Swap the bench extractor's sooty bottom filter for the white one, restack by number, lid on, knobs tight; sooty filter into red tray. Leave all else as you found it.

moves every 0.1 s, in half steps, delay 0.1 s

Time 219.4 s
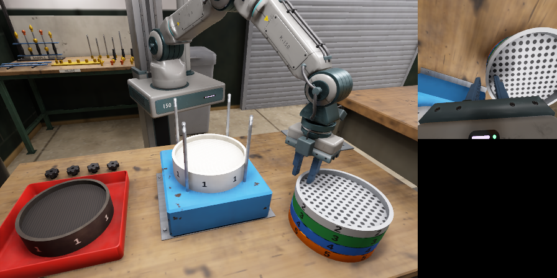C530 R560591363500600500564500423021e513487421

hold
hold
hold
R500480500
R500456500
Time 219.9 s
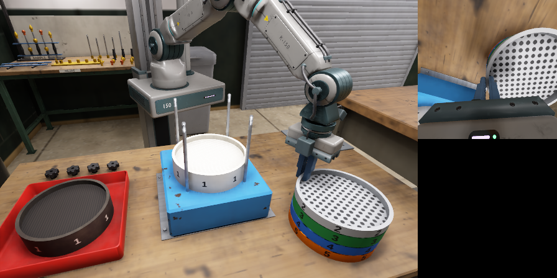C530 R560590363500600500564500423006e513487421

R498422500498506499500
R492396502498512499500e487442530
R485384508500514500500
R476386512500512500500
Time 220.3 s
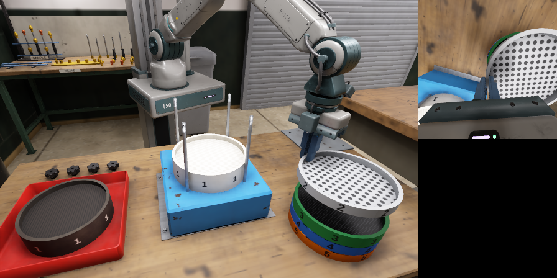C530 R559573364500600500559500420006e511479425

R465392515500514498500
R453396520500514498500
R441406527500514500500
R430418532500514500500
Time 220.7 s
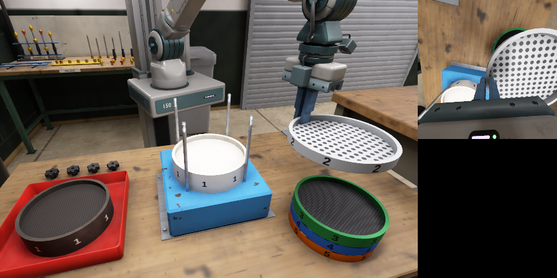C530 R551550368500600500551500414006e503464433

R417430539500514500500
R410442543500512500500
R404458547498512500500
R400472546498514500500
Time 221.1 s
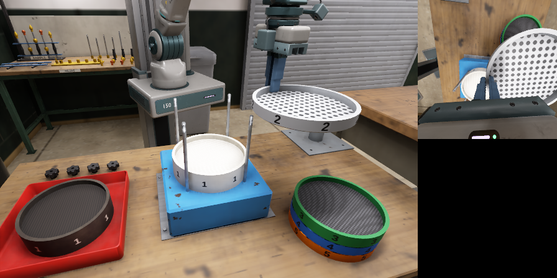C530 R533536376500600500542500409006e491449444

R399484548500514500500
R397494549500512500500
R397506549500512500500
R401514548500514500500
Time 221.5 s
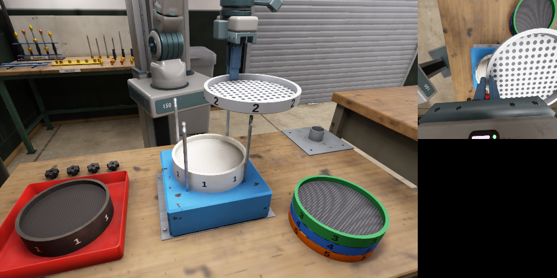C530 R511534387500600500533500406006e477439457

R417526539500512500500
R439532530500508500500
R467522517
R491506504499502502500
